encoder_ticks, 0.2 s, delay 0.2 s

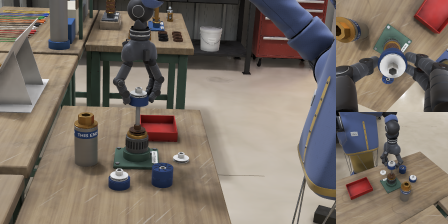R joints 132 7 -113 95 -69 40 -41, 711 119 214, 0 0 -100, -79 -61 0, 53, tips 0 -38 176, 15 37 178, -15 38 178. Torso joints 451. Camera 491 1727 750, 7 -94 -34, -99 -9 5
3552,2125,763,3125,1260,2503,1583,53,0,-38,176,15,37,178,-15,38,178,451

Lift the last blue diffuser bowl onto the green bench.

3569,2141,727,3088,1246,2531,1512,39,0,-26,174,15,27,176,-15,29,176,452
